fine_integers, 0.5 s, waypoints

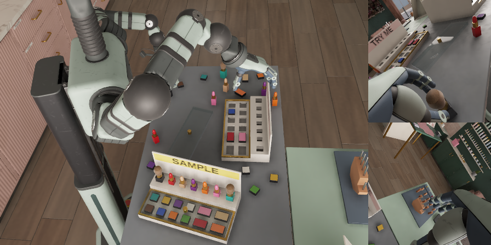R 462 -187 449, 0 0 -100, 100 0 0, 81, tips 13 -10 103, 18 89 104, 3 90 105, -11 90 102. L 247 328 72, -25 -19 -95, -61 79 0, 42, tips 13 -12 104, 20 -66 105, 5 -67 105, -8 -34 55. Base. Camera 217 -915 1120, 4 69 -72, 98 -17 -10
46175,-18671,44939,-22212,-22204,21,8060,1251,-1034,10329,1776,8898,10428,330,8962,10528,-1056,8989,10218,24722,32813,7221,9157,-26889,1444,4207,1257,-1189,10422,2036,-6639,10541,522,-6674,10499,-828,-3426,5524,0,0,0

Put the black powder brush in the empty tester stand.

46168,-18668,44938,-22211,-22204,4,8060,1251,-1032,10330,1776,8897,10428,329,8961,10529,-1056,8988,10219,24722,32866,3803,9181,-26906,1451,3843,1263,-1318,10427,2050,-6524,10543,520,-6484,10499,-828,-3326,5524,-19,7,1
